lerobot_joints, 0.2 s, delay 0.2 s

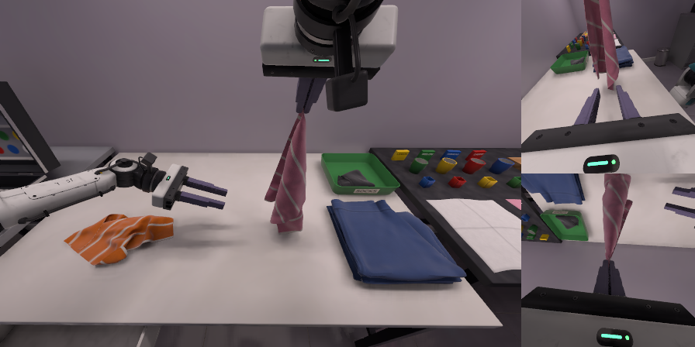R joints 126 24 -85 109 -99 100 -90, 494 -82 1263, 71 -11 -69, 15 99 0, 2. L joints 75 54 -92 82 -24 58 -94, 503 116 987, 0 -92 -38, -100 0 0, 40. Torso joints 397. Base. Head 0 40. Camera 155 0 1376, 77 0 -64, 0 -100 0
{"right_j1.pos": 125.6, "right_j2.pos": 24.3, "right_j3.pos": -84.8, "right_j4.pos": 108.7, "right_j5.pos": -99.3, "right_j6.pos": 99.9, "right_j7.pos": -90.4, "right_grip.pos": 2, "left_j1.pos": 74.5, "left_j2.pos": 53.7, "left_j3.pos": -91.8, "left_j4.pos": 81.9, "left_j5.pos": -24.3, "left_j6.pos": 57.6, "left_j7.pos": -94.2, "left_grip.pos": 31, "t1.pos": 397.5, "forward.pos": 0.0, "left.pos": 0.0, "turn_left.pos": 0.0, "pan.pos": 0.0, "tilt.pos": 40.0}

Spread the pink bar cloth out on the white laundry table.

{"right_j1.pos": 125.7, "right_j2.pos": 24.3, "right_j3.pos": -84.8, "right_j4.pos": 108.7, "right_j5.pos": -99.3, "right_j6.pos": 99.9, "right_j7.pos": -90.4, "right_grip.pos": 4, "left_j1.pos": 71.9, "left_j2.pos": 46.2, "left_j3.pos": -89.7, "left_j4.pos": 76.0, "left_j5.pos": -22.8, "left_j6.pos": 56.1, "left_j7.pos": -95.4, "left_grip.pos": 31, "t1.pos": 397.5, "forward.pos": -0.2, "left.pos": 0.1, "turn_left.pos": 0.0, "pan.pos": 0.0, "tilt.pos": 40.0}
